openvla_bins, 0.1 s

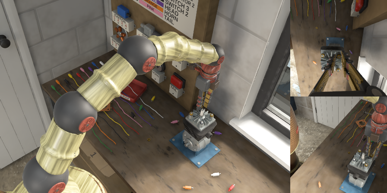R 246 32 1407, -2 67 74, 71 -51 49, 20. Base. Camera 1306, 2 -68 -73

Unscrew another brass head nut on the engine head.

128 128 128 127 158 160 14 128 128 128
